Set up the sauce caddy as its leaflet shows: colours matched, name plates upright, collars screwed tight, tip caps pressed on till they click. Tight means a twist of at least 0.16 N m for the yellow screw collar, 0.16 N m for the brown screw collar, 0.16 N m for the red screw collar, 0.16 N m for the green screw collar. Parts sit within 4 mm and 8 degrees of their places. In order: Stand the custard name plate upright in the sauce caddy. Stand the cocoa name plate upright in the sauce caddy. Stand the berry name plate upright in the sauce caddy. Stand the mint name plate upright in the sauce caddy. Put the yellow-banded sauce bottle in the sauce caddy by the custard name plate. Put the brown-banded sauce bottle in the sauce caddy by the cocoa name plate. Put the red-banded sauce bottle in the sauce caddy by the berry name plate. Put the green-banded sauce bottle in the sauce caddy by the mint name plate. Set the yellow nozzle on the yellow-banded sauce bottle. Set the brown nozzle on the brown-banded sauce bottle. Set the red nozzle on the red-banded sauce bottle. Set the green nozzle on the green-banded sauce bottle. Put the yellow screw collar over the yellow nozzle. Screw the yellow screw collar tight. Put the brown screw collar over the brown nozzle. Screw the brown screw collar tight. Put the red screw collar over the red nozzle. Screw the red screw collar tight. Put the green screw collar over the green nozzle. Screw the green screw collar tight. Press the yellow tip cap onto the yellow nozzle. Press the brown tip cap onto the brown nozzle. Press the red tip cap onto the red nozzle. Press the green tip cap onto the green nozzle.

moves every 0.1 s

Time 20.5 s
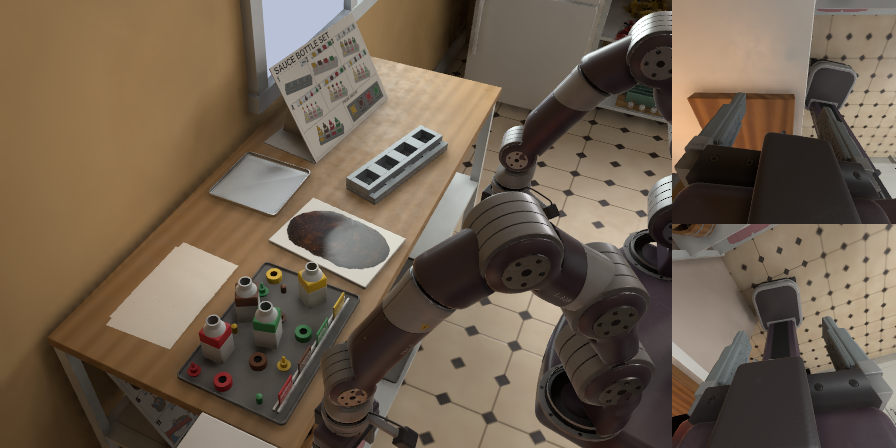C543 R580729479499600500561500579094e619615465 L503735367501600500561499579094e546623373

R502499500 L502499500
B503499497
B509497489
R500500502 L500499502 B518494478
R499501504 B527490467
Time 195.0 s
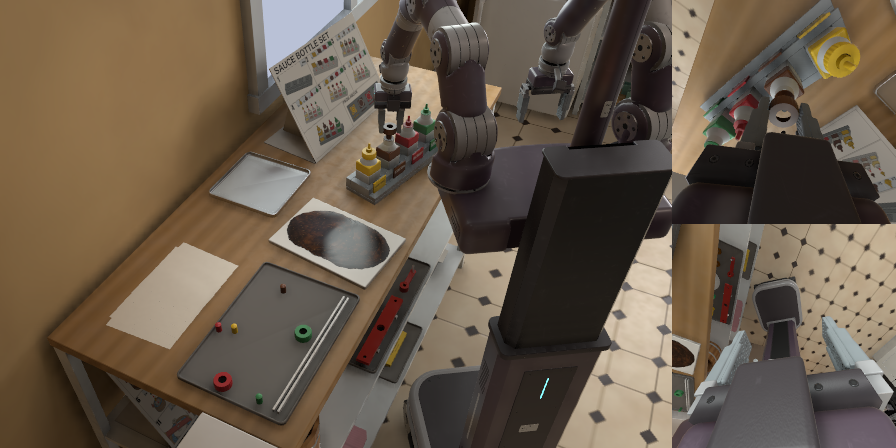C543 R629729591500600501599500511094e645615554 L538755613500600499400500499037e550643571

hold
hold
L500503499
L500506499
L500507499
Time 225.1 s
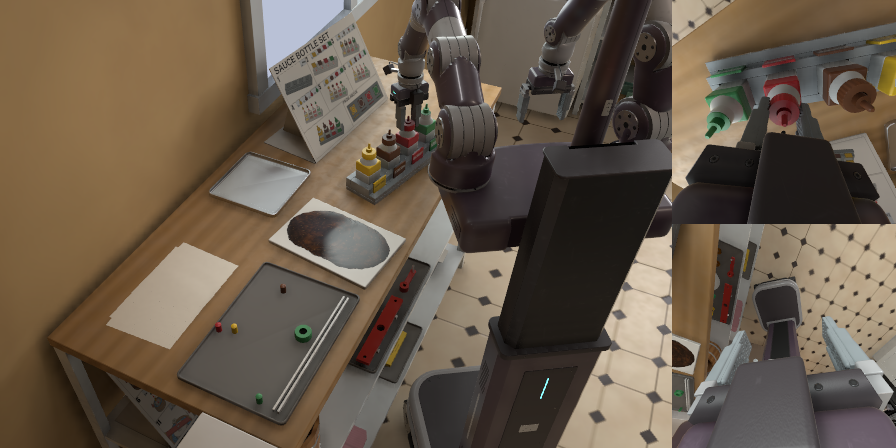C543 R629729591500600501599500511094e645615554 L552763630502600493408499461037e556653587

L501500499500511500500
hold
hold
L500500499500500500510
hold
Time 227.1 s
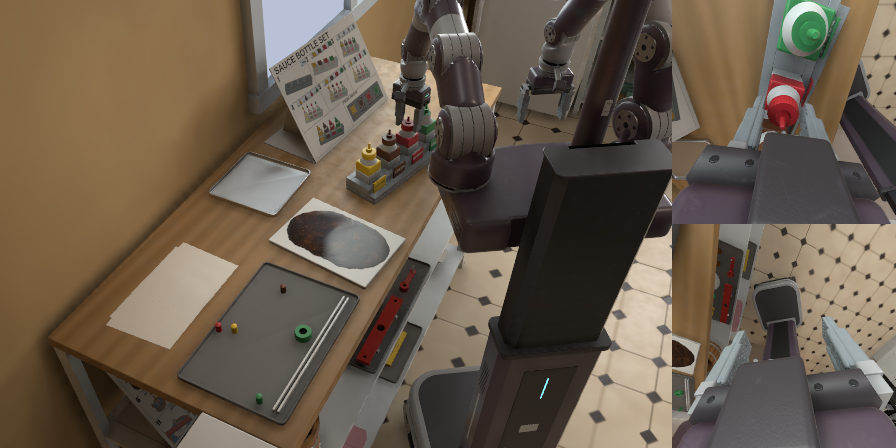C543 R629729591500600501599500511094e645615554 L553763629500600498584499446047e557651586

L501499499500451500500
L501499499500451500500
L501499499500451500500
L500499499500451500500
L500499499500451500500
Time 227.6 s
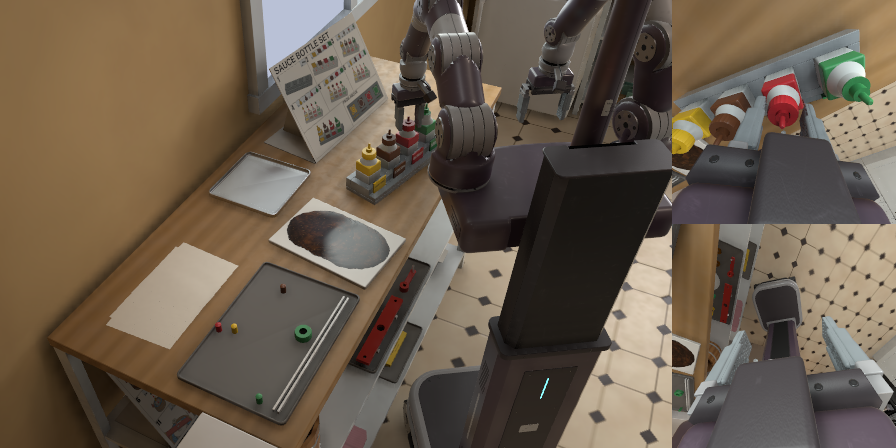C543 R629729591500600501599500511094e645615554 L553763629501600498593499538047e557651585

L500499499500451500500
L500499499500451500500
L501499499500462500500
L501499499500483500500
L500499499500497500460
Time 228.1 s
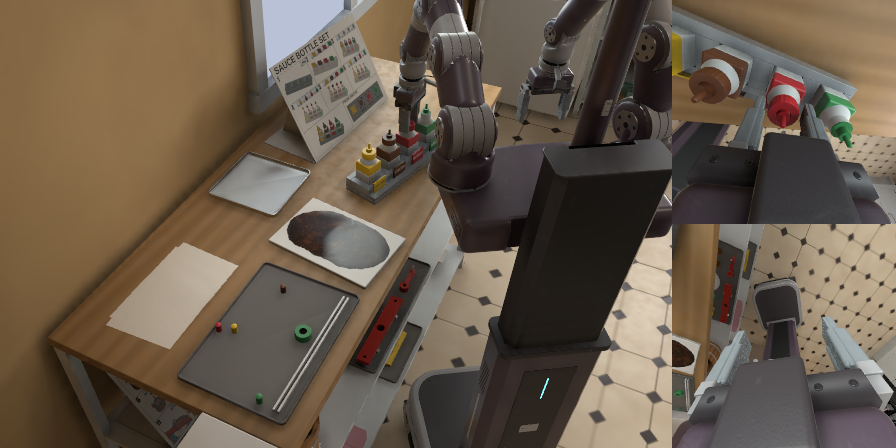C543 R629729591500600501599500511094e645615554 L553763629502600499552500585044e557651585

L500499499500501500460
L501499500500500500463
hold
L500499499501512500500
L500500499501532500500
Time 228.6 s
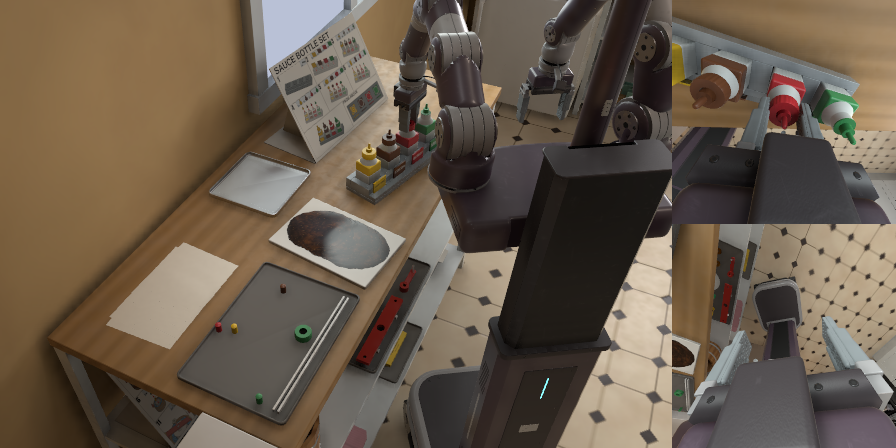C543 R629729591500600501599500511094e645615554 L553763629502600499564500577037e557651585

L501500499500545500500
L501500499500549500500
L500500499500549500500
L500500499500549499500
L501500499501549499500
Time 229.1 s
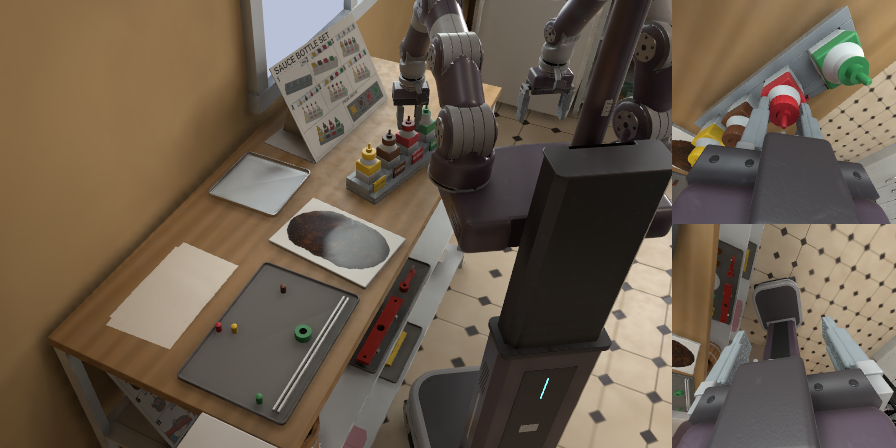C543 R629729591500600501599500511094e645615554 L553763629501600498600499494037e557652585

L501500499501549500500
L501500499500549500500
L501500499500549499500
L501500499500548499500
L500500499500548499500
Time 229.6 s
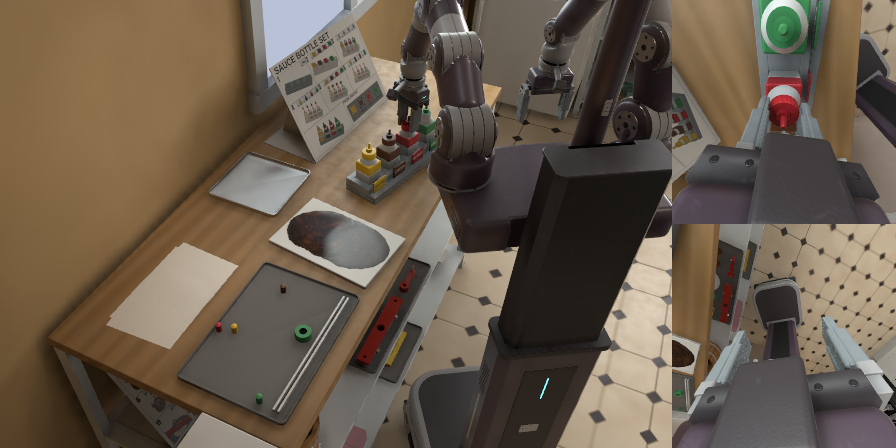C543 R629729591500600501599500511094e645615554 L553763629500600498553498415037e557652585

L500500499500549499500
L501500499500549500500
L501500499500549500500
L500500499500549499500
L500500499500549499500
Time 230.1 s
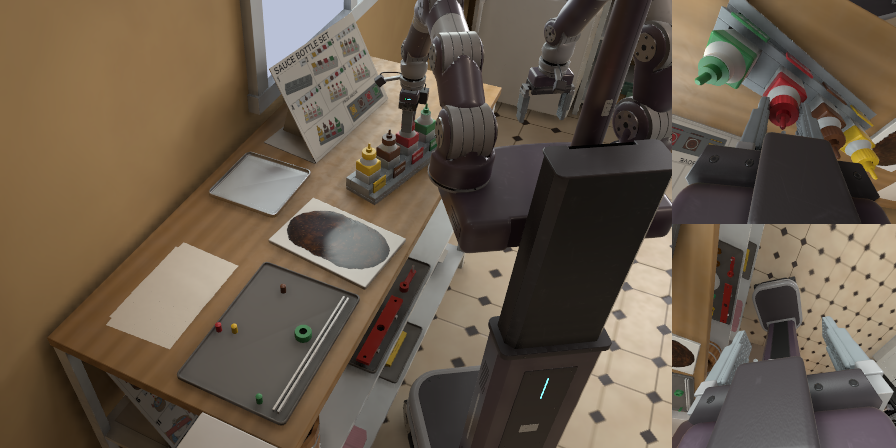C543 R629729591500600501599500511094e645615554 L553763629500600498462498407037e557652585

L500500499500549500500
L501500499500549500500
L501500499500549500500
L500500499500538500500
L500500499500517499500
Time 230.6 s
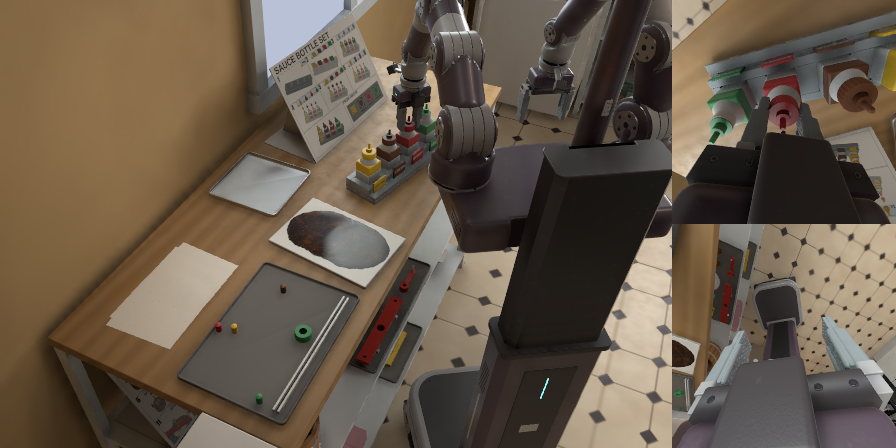C543 R629729591500600501599500511094e645615554 L553763629499600499407499464037e558652585

hold
L500500499500500500500
hold
hold
L500500499500500500510
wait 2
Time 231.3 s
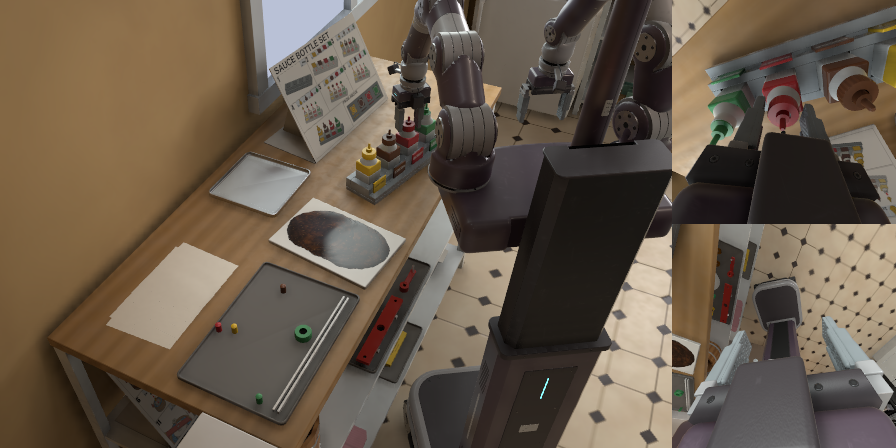C543 R629729591500600501599500511094e645615554 L553764629499600499406499465047e557652585

hold
L501498499500488500500
L501498499500467500500
L501498499500453500500
L500498499500448501500
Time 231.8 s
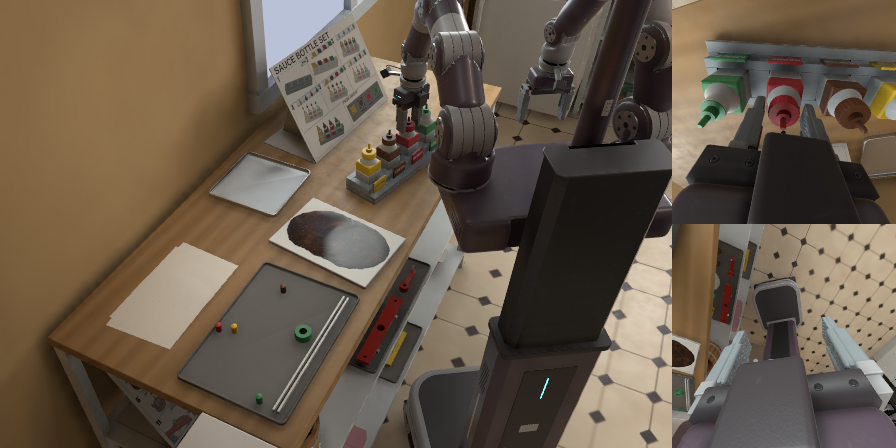C543 R629729591500600501599500511094e645615554 L553763629500600499430499429047e557652585

L500499499500448501500
L501499499500449500500
L501499499500449500500
L500499499500449500500
L500499498500448500500
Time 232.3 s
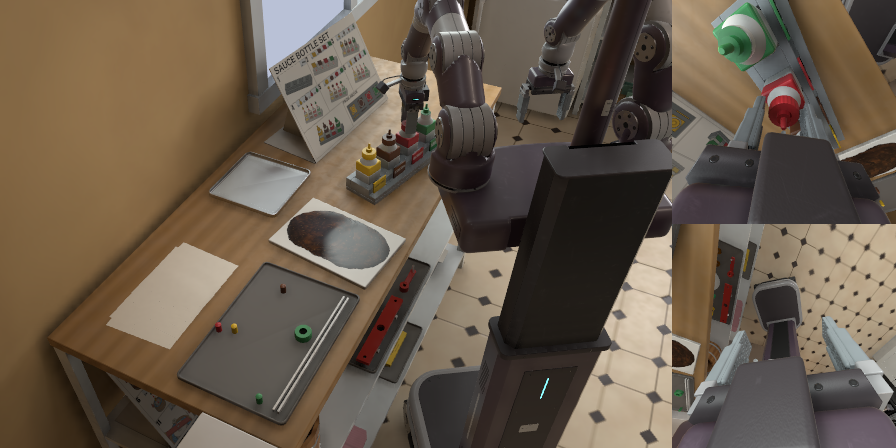C543 R629729591500600501599500511094e645615554 L553763629500600498522498403047e557652585

L500499499500448500500
L501499499499448500500
L501500499499449500500
L501499499500449501500
L500499499500448501500
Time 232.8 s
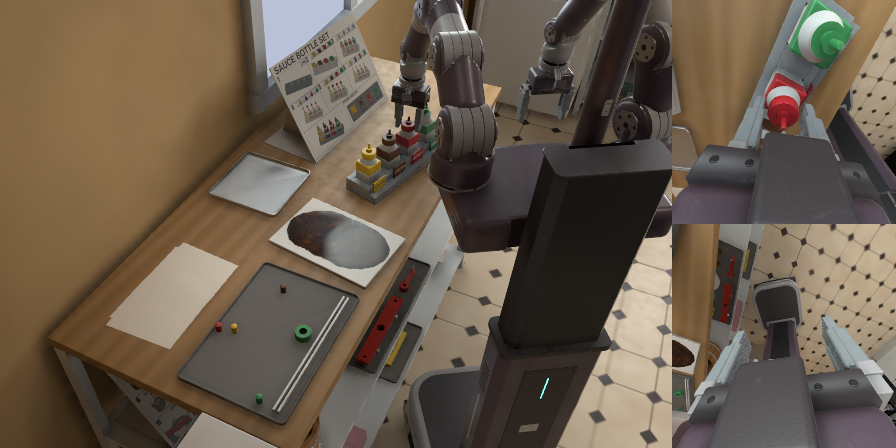C543 R629729591500600501599500511094e645615554 L553763629501600497594499466047e557652585

L500499499500449500500
L501499499500449500500
L501499500500448500500
L500499500500449500500
L500500499500449500500
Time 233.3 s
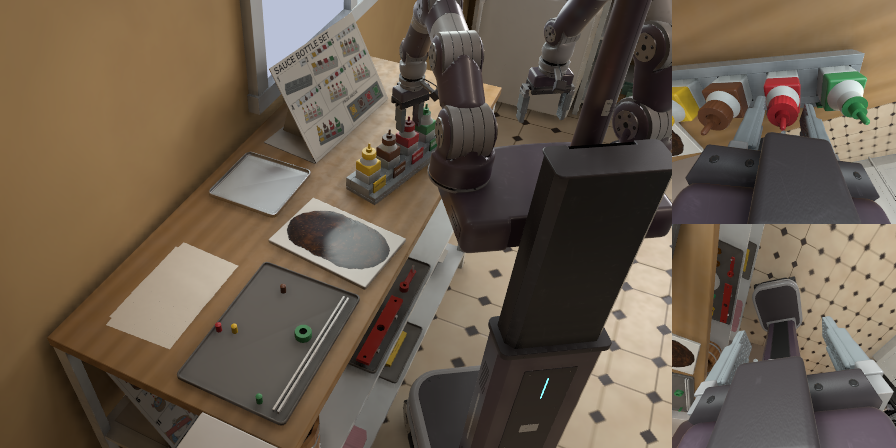C543 R629729591500600501599500511094e645615554 L553763629501600498579500561047e557652585

L500499499500449500500
L500499499500461501500
L501499499500481501500
L501499499500495500460
L500499499500500500460
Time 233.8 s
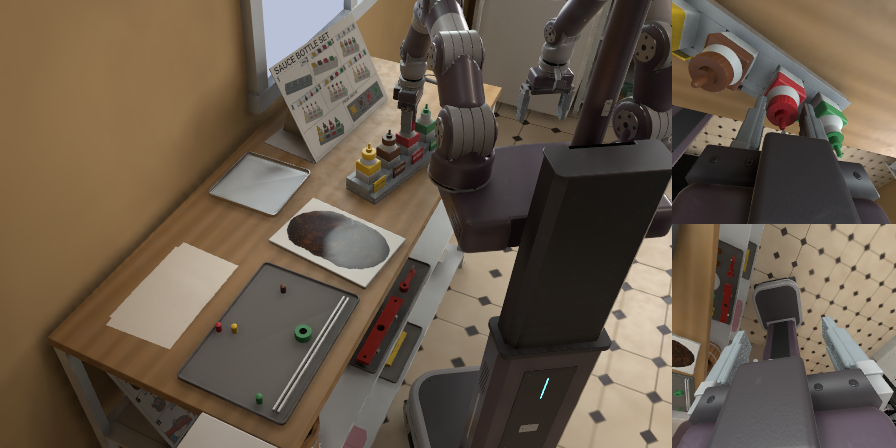C543 R629729591500600501599500511094e645615554 L553763629501600499534501594037e557652585

L500499499501501500463
hold
L501499499500512500500
L501499499500532500500
L501500499500545500500
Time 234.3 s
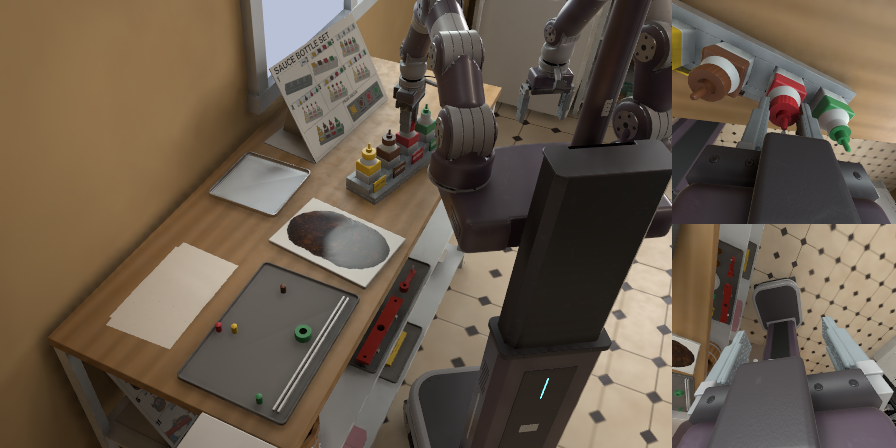C543 R629729591500600501599500511094e645615554 L553763629501600499555501583036e557652585

L500500499500548499500
L500500499500549499500
L501500499500549500500
L501500499501549500500
L501500499500549499500
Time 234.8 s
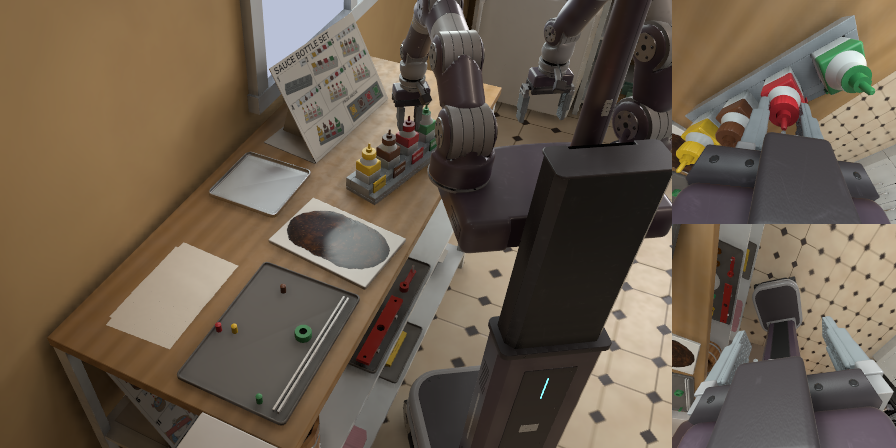C543 R629729591500600501599500511094e645615554 L553763629501600498600499504036e557653585

L501499499500549499500
L501499499500549500500
L500500499500549500500
L500500499500549499500
L500500499501549499500
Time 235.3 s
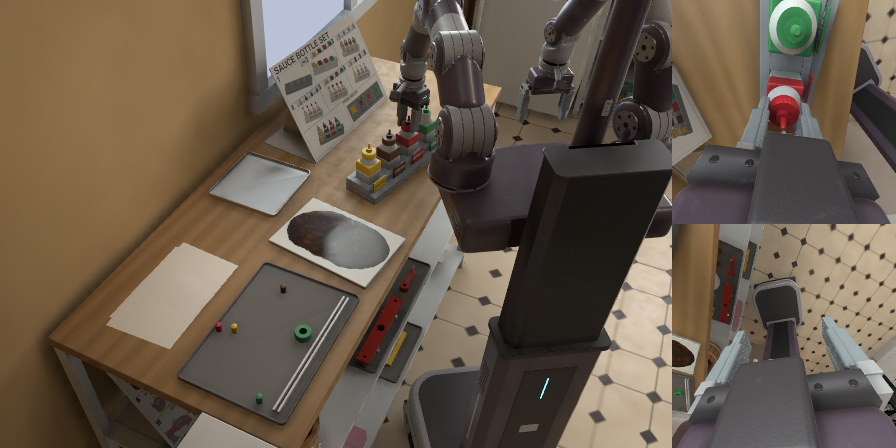C543 R629729591500600501599500511094e645615554 L553764629500600497561498421036e557653585

L501500499501549500500
L501499499500549500500
L500499499500549500500
L500499499500549499500
L500499499500549499500
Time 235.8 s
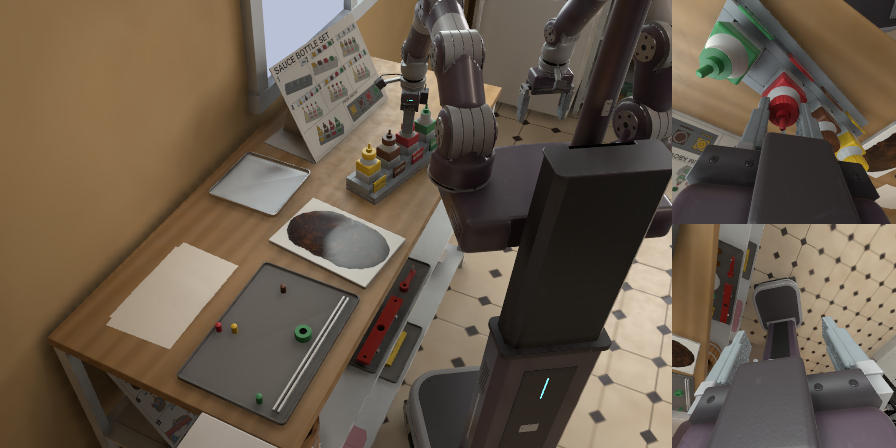C543 R629729591500600501599500511094e645615554 L553764629499600498473498404036e557653585

L500499499500550500500
L500499499500551500500
L501500499500540500500
L501499499500520500500
hold
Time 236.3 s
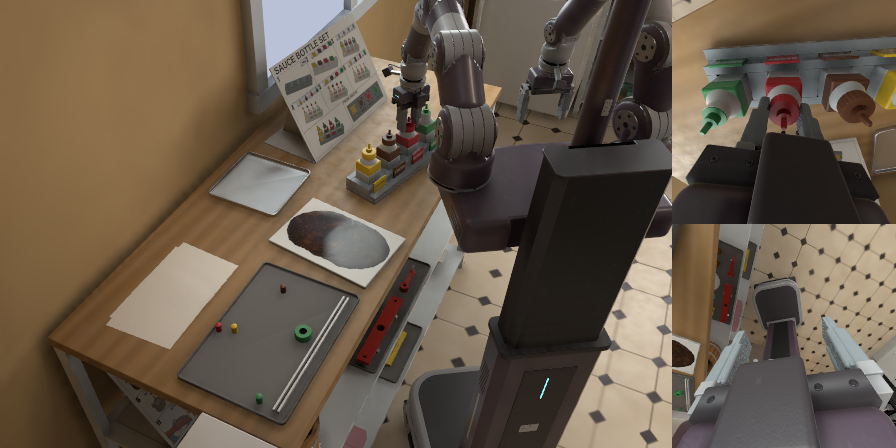C543 R629729591500600501599500511094e645615554 L553764629499600499416499446037e558653584

hold
L501499499500501500515
hold
hold
hold
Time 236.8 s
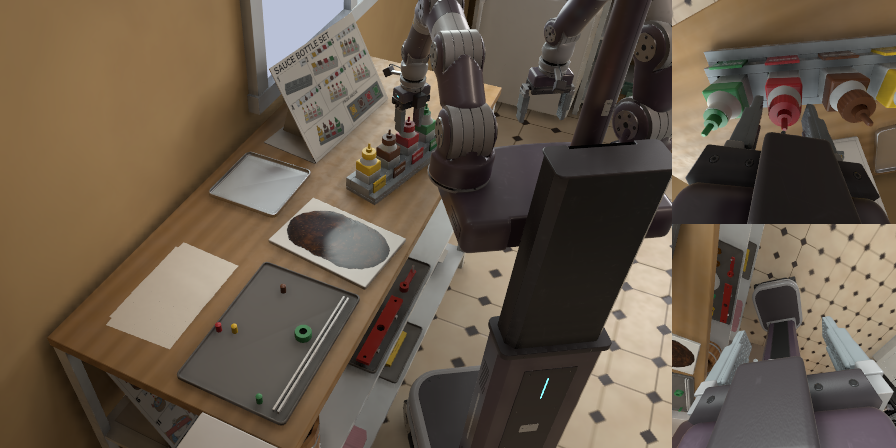C543 R629729591500600501599500511094e645615554 L553764629499600499415499447052e558653585

L500498499
L500491499
L499481497500498500500
L494469490500491500500
L488460482500482500500
